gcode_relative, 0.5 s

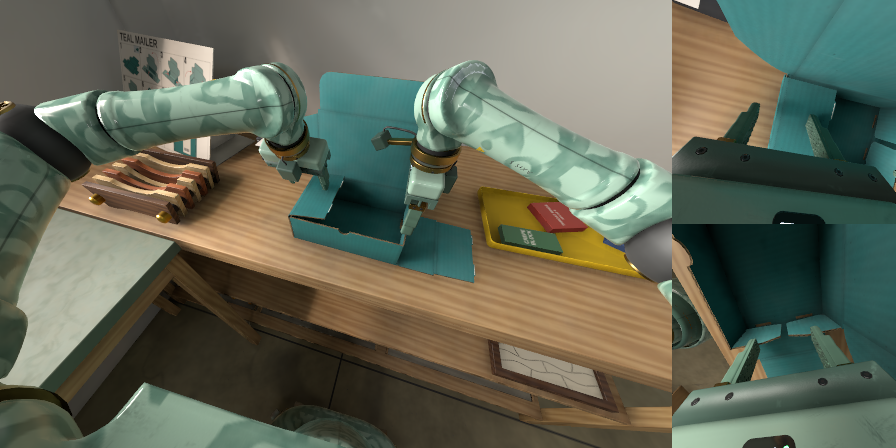R 529 -53 81, 1 1 -100, 100 -6 1, 72. L 560 166 97, 39 -3 -92, -7 -100 0, 66. Base. Head 14 50. Camera 202 18 409, 62 15 -77, 24 -97 0

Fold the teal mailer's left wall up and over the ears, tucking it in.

T1 G91 G1 X0.0 Y0.0 Z0.0 A0.0 B0.0 C0.0 S73.1
T2 G91 G1 X5.8 Y-2.6 Z-37.5 A-1.1 B-8.5 C-0.1 S51.9
